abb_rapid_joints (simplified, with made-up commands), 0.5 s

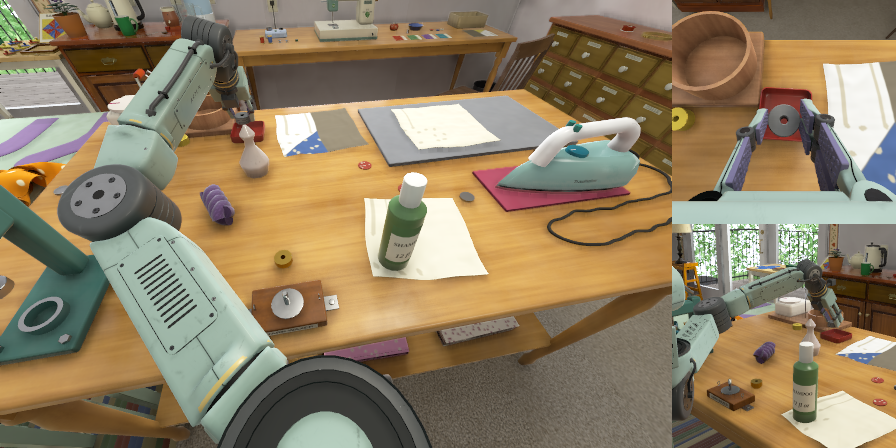R joints -47 101 77 61 -80 -72 159, 980 187 86, 60 6 -80, 8 -100 -1, 40. Torso joints 590. Base. Camera 235 -8 414, 67 -7 -74, -10 -100 0
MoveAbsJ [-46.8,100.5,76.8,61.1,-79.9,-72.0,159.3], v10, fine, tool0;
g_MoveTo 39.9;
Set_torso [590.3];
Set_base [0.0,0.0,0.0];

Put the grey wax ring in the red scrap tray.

MoveAbsJ [-43.4,98.6,77.2,55.0,-79.3,-70.1,162.7], v60, fine, tool0;
g_MoveTo 36.3;
Set_base [-0.3,-0.1,0.0];
